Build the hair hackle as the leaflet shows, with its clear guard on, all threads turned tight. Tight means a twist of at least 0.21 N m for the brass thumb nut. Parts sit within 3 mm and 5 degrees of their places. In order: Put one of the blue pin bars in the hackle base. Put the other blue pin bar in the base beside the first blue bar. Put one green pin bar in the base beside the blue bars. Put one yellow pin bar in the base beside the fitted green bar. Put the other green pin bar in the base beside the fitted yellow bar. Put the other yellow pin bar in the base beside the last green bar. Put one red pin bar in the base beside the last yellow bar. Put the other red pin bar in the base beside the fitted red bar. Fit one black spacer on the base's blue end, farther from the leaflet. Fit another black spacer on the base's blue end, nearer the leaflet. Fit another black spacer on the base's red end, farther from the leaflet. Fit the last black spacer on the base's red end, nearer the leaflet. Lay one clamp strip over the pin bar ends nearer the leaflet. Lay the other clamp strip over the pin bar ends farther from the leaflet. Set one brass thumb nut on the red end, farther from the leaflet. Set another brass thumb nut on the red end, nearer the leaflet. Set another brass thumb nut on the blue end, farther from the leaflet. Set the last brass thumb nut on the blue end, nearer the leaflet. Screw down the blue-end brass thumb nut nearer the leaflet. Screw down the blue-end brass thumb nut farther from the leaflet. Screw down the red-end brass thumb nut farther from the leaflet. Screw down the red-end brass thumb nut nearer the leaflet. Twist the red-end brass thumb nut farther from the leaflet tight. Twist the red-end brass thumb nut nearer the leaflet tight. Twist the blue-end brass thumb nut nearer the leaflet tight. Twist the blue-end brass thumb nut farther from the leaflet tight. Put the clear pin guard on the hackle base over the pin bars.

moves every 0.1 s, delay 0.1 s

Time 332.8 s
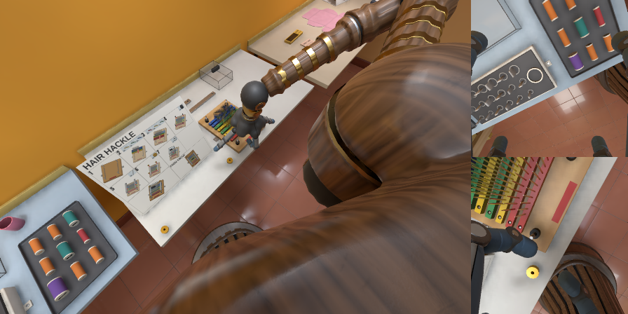C561 R511661365497598520545519413043t500467663i642500661m500529663r358500661e602540369 L318607224500600500544500590196t500610679i610500679m500390679r390500679e362559132

R494500509498517500500t500503500
R491500511498517500500i502500498
R489500514499517500500t500502499m500498499
R488500517499518500500t500501500i503500498m500499500r495500496
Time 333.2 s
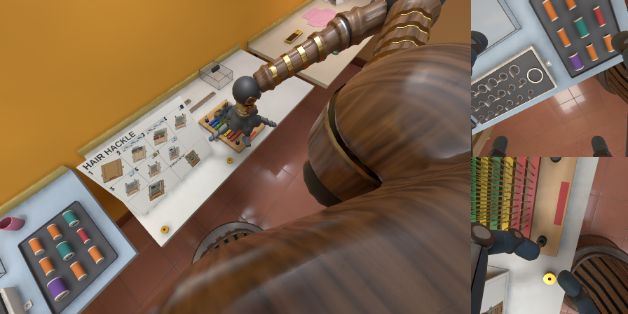C561 R508661369501598517520517404039t500470663i644500660m500529663r358500661e599545372 L318608224500600500544500590196t500610679i610500679m500390679r390500679e362559132

R486499517499518500500t500501500
R486499518499517500500i502500498
R485499518499517501500m500501500r499500499
R486500518499517501500
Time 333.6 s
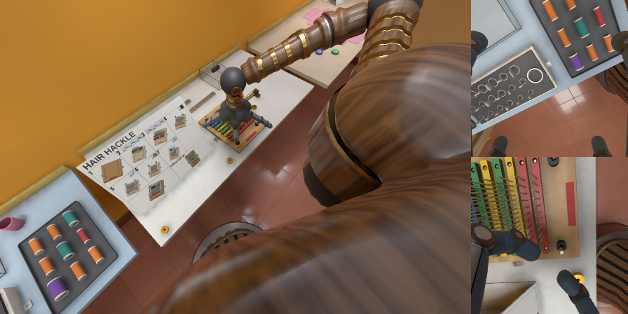C561 R501661377506599514493515401037t500472663i646500657m500528663r354500657e593549376 L318608224500600500544500590196t500610679i610500679m500390679r390500679e362559132

R486500519500517501500
R486499519500517501500
R486500518499517501500
R486499518499518501500
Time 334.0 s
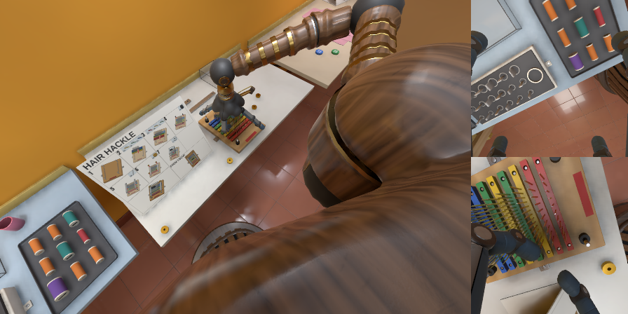C561 R495661385508599511466513407037t500472663i646500658m500529663r354500657e587553379 L319608224500600500544500590196t500610679i610500679m500390679r390500679e362559132

R486499518499518501500e483504507
R487500518500517501500e484505506
R486500518500517501500e484508506
R486499518500517502500e485508505
